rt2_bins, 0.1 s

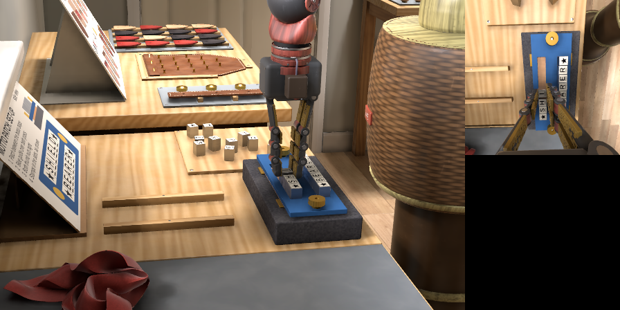R 406 351 76, 0 -1 -100, -98 -17 0, 18. Camera 527 1555 555, -2 -93 -36, -100 2 1

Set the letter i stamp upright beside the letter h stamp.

0 128 128 127 129 128 125 231
